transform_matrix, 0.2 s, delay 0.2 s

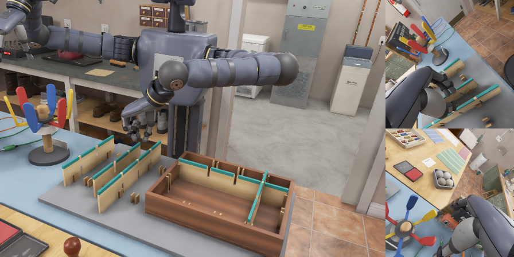R 550 -284 303, 0 0 -100, 100 0 0, 96, tips 15 -12 123, 21 106 124, 4 106 125, -13 107 122, -28 104 102. L 507 99 133, 0 2 -100, 5 100 2, 13, tips 14 -33 124, 24 -61 125, 6 -61 125, -10 -40 66, -21 -39 59. Camera 1166 475 513, -86 -29 -42, -35 93 7
right matrix: 0.000 1.000 0.000 0.550 1.000 0.000 0.000 -0.284 0.000 0.000 -1.000 0.303; gripper: 0.096; thumb: 0.015 -0.012 0.123; index: 0.021 0.106 0.124; middle: 0.004 0.106 0.125; ring: -0.013 0.107 0.122; little: -0.028 0.104 0.102
left matrix: -0.999 0.045 -0.003 0.507 0.045 0.999 0.017 0.099 0.003 0.016 -1.000 0.133; gripper: 0.013; thumb: 0.014 -0.033 0.124; index: 0.024 -0.061 0.125; middle: 0.006 -0.061 0.125; ring: -0.010 -0.040 0.066; little: -0.021 -0.039 0.059

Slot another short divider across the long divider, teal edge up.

right matrix: 0.001 1.000 0.000 0.550 1.000 -0.001 0.000 -0.284 0.000 0.000 -1.000 0.303
left matrix: -0.999 0.045 0.003 0.508 0.045 0.999 0.002 0.060 -0.003 0.002 -1.000 0.113; thumb: 0.015 -0.032 0.124; middle: 0.006 -0.062 0.125; ring: -0.010 -0.040 0.067; little: -0.022 -0.039 0.060
